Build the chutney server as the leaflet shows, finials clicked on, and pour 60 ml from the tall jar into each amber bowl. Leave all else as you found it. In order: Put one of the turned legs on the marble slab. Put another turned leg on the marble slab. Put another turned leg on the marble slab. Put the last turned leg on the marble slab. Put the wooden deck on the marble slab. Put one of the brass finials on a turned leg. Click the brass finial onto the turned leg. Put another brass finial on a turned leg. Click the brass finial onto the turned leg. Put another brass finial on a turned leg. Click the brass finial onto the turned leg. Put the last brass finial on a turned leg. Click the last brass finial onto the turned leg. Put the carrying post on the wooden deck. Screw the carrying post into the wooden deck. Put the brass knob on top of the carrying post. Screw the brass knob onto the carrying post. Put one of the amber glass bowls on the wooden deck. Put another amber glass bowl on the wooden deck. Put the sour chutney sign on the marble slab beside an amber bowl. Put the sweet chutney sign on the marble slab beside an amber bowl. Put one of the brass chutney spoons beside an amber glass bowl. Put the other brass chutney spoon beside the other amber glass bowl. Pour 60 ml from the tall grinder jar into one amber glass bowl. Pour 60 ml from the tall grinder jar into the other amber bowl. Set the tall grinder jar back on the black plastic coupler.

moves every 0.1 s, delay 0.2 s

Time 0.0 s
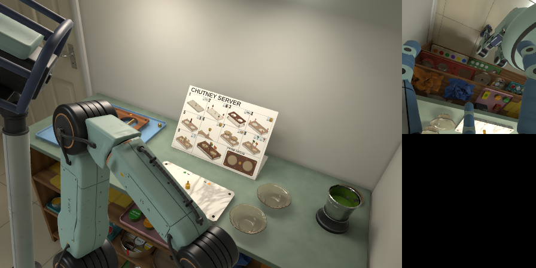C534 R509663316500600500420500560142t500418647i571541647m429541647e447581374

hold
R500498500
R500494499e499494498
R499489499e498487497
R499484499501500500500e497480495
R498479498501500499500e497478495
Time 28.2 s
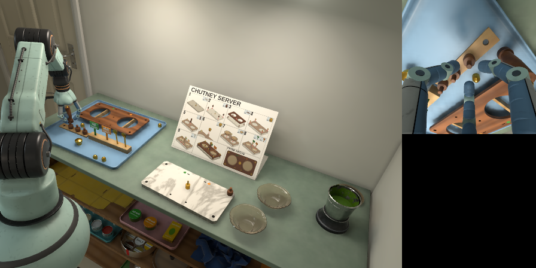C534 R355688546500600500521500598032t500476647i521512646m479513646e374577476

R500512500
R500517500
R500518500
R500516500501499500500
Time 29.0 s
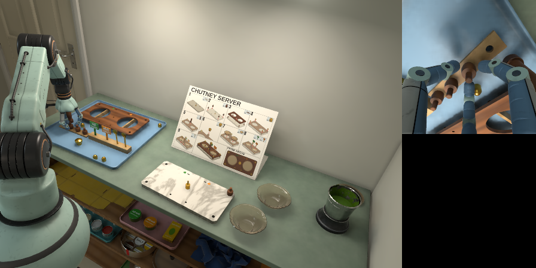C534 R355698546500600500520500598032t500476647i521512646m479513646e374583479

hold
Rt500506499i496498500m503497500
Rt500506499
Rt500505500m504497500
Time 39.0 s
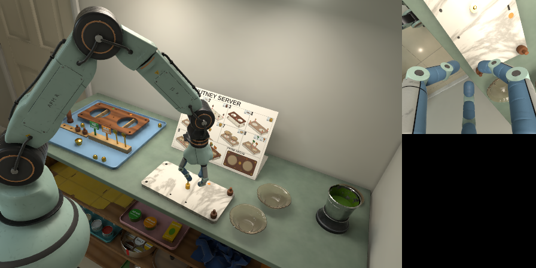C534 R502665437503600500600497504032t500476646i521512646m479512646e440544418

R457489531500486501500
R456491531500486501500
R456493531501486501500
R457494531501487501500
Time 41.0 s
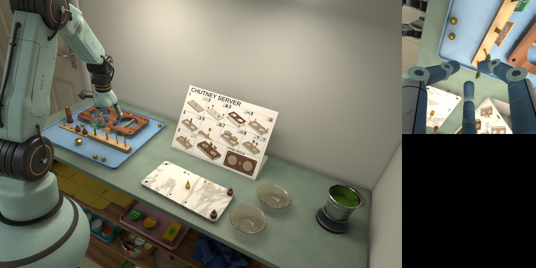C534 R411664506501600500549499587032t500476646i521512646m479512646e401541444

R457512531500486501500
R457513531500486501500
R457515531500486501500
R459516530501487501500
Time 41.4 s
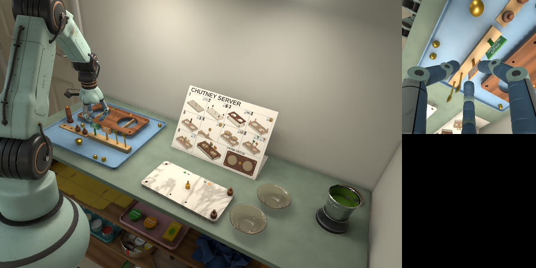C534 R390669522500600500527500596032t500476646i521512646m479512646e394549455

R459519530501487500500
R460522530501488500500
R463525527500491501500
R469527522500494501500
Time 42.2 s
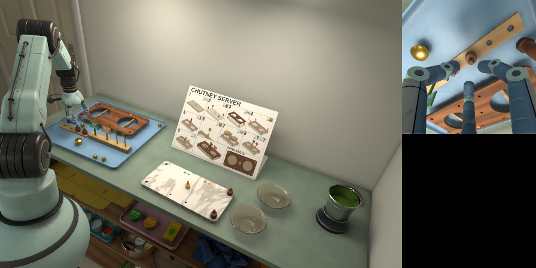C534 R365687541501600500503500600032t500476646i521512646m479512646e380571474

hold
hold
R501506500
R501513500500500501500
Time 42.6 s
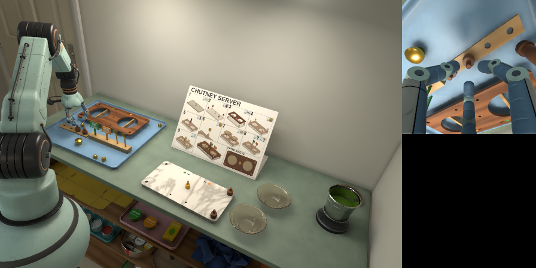C534 R365688541500600500503500600032t500476646i521512646m479512646e380572474

R500517500
R500518500
R500517500
R500513500
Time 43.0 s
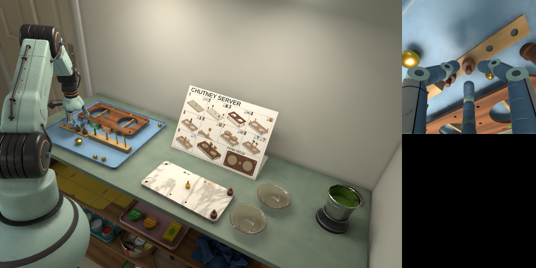C534 R365694541499600500503500600032t500476646i521512646m479512646e379575476

R500508499
hold
hold
Rt500504500i497498500m503498500
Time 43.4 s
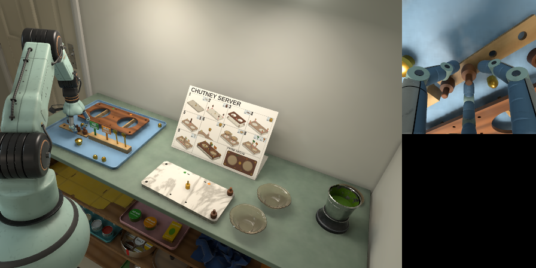C534 R365698541499600500503500600032t500476646i521512646m479512646e379578477

hold
Rt500504500
Rt500504500i497498500m503498500
Rt500504500i497498500m503498500
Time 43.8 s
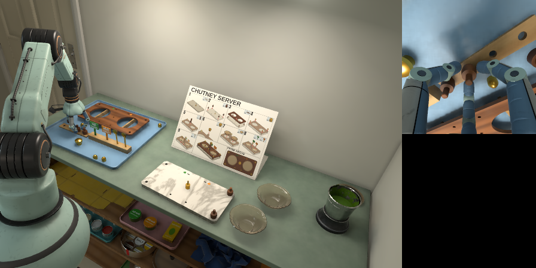C534 R365698541499600500503500600025t500480646i518510646m482510646e379578477

Rt500504500i497498500m503498500
Rt500499500i500501500m504498500
Rt500505498i494497497m506497497
Rt500510495i487493493m513493493
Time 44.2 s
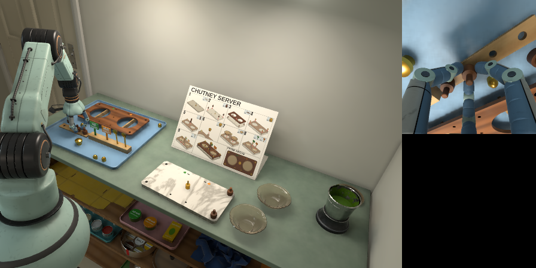C534 R365698541499600500503500600022t500481647i517510647m484509647e379578477

Rt500513494i484491491m515492491
R500499500t500510495i488493493m511494494
R500493500
R500485499i488492494m511494494
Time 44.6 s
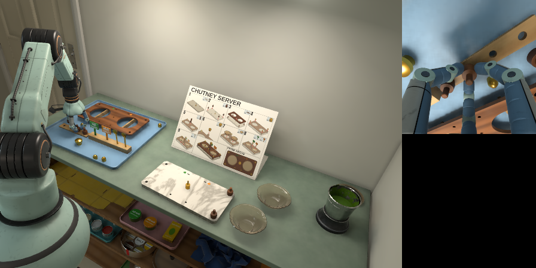C534 R365697541499600500503500600018t500483646i515509645m485508646e379577477

R502475494500501500500
R506468489500503500500t500510495i487492493m512493493
R516464482500507500500
R527464477500509500500t500511495i485491492m513492493
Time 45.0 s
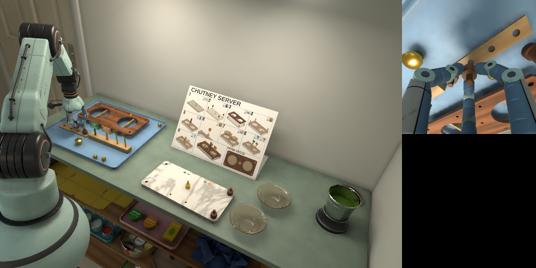C534 R367686538499600501507499600018t500483646i515509646m485508645e381570473

R536469475499510500500t500512494i484490491m514492492
R541476474499511500500t500514494i483489490m516491491
R545482474499512500500
R546487474499511499500
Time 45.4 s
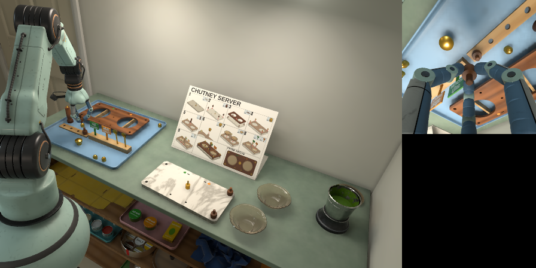C534 R383674526499600501522499597018t500483646i515509646m485508645e389555462

R548491475499511499500
R548494475499511500500
R549496476500511500500
R550498476500512499500
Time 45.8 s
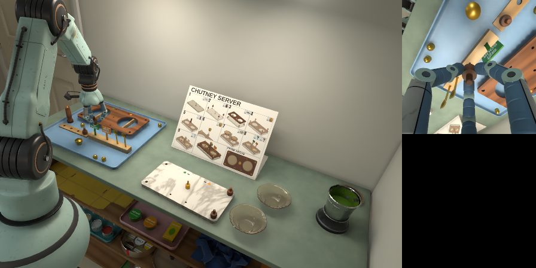C534 R403670515499600501538500592018t500484646i515509646m485508645e398548453

R549500477499511499500
R549502478499511499500
R550504478499511500500
R550505479500511500500
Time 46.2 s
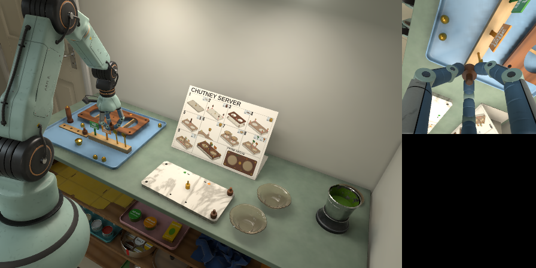C534 R422670505500600501552500585018t500484646i515509646m485508645e407544447

R551507479500511499500
R550509480500511499500
R550511481499512499500
R550513483499511499500
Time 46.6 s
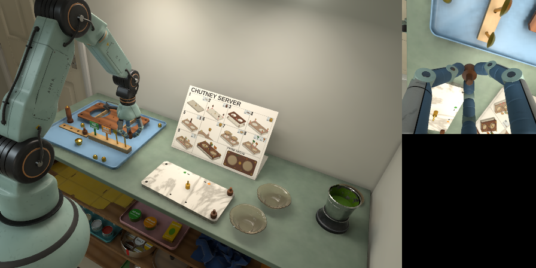C534 R446674494499600501567500574018t500484646i515509646m485508645e417545444

R550516484500511499500
R549519485500511499500
R546522489500510499500
R540525494500507499500t500514493i484488490m515491491
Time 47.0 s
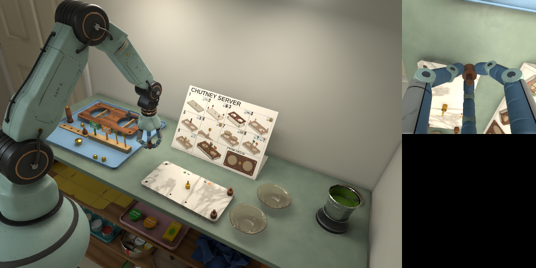C534 R465680488499600500577500564018t500484646i515509646m485508645e429551445

R526523499500504500500
R514518503500502500500
R505509503500501499500
hold
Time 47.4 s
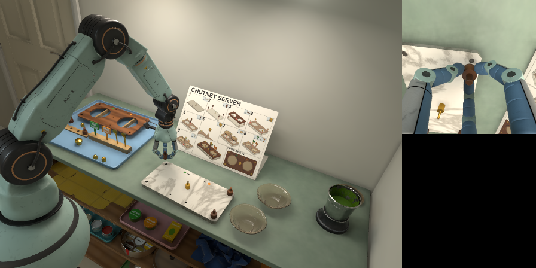C534 R477689487499600500582501558018t500484646i515509646m485508645e438559448

hold
R500500500
R500501500
R500503500
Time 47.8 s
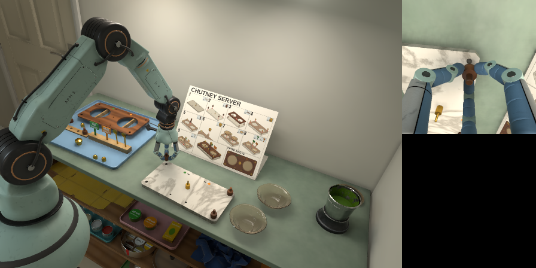C534 R477690487500600500582500558018t500483646i515509646m485508645e439560448

R500504500500500501500
R500505500500500502500
R500506500
R500506500499500501500
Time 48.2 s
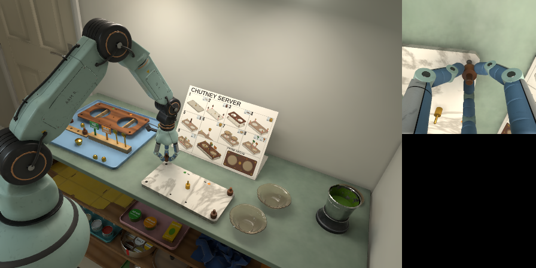C534 R477691487499600500582501558018t500483646i515509646m485508645e440561449

R500506500499500501500
R500506500500500501500
R500506500
R501505500
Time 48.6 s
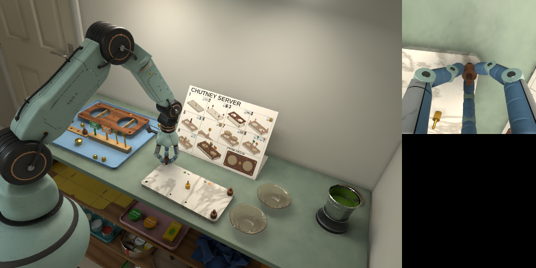C534 R477694487497600500582503557018t500483646i515509646m485508645e441563450

R500505500
R500506500
R500506500
hold
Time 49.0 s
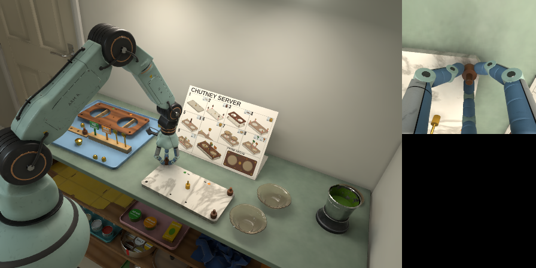C534 R477697487497600500582503558018t500483646i515508646m485508645e442564451

hold
R500500500
hold
hold
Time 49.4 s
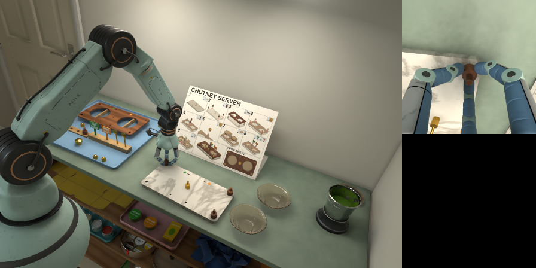C534 R477697487497600500582503558018t500483646i515508646m485508645e442564451

hold
Rt500509496i490492495m509494496
Rt500501499i498499499m502499499
Rt500498500i501501500m499501500
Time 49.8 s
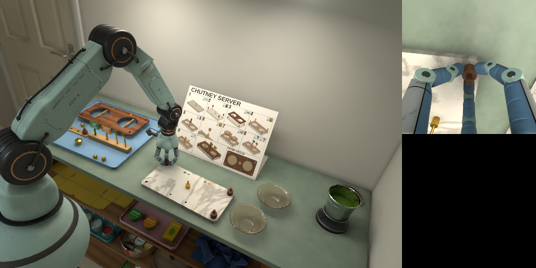C534 R477697487497600500582503558018t500483646i516508646m485508645e442564451

Rt500496500i503502500m497502500
Rt500496500i504502500m496502500
hold
Rt500497500i502501500
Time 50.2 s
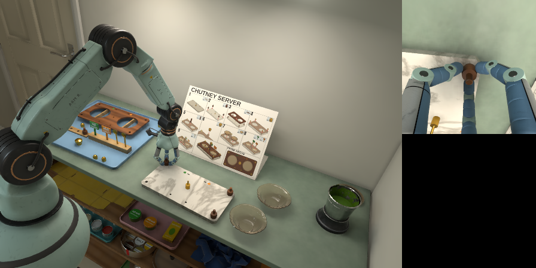C534 R477697487497600500582503558026t500479646i519510646m482510646e442565451

Ri501501500m498501500
R500498500t500498500
R500492500i501501501m498501501
R500484500m499501501
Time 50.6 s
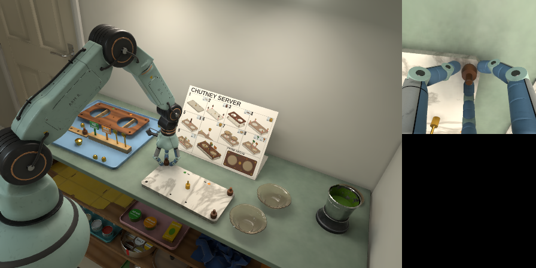C534 R477696487497600500582503558031t500476646i520511646m480511646e442564451

R498474501500498500500
R493464503500495500500
R486457506500492500500
R478455510500490500500
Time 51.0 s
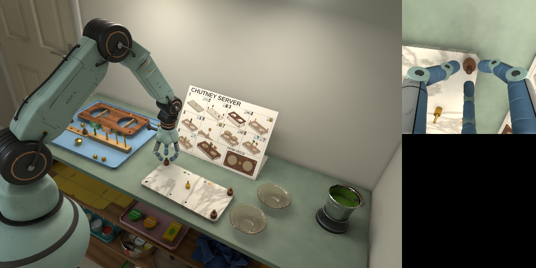C534 R475683488497600500579502562033t500476646i521512647m479512647e437558447

R470459514499489500500
R463465517499488500500
R458473519500487500500
R455480520500487500500
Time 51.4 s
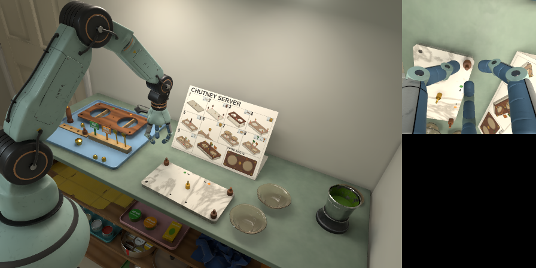C534 R462667494498600499567502574033t500476646i521512647m479512647e425548443

R453486521500488500500
R452490522500488501500
R451494523500488501500
R451497522501488500500
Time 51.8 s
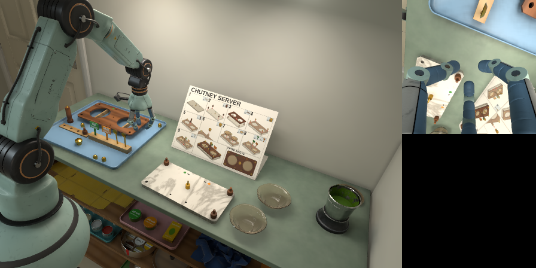C534 R444661503499600499554502584033t500476646i521512647m479512647e415544443

R450501522501487500500
R451504522501487501500
R452506522500488501500
R451509522500488500500
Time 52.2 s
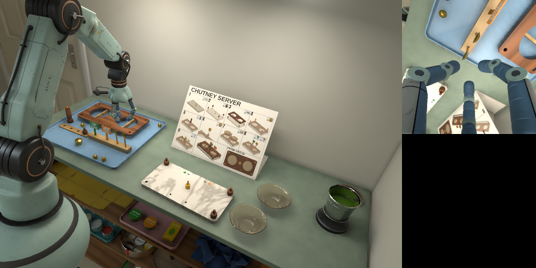C534 R423661513499600499537501593033t500476646i521512647m479512647e407545448

R452511522501488500500
R452514521501488500500
R454517521501488501500
R455520521501487501500
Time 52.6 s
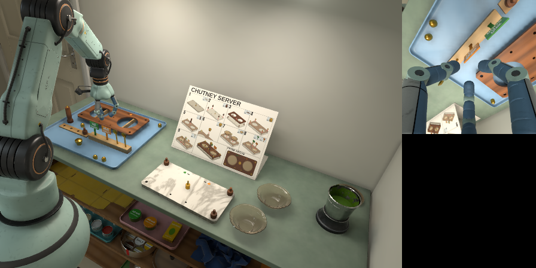C534 R399667524500600499517501598032t500476646i521512647m479512647e398550455

R456524520501487500500
R459527518501489500500
R465531516501491501500
R474532512501493501500
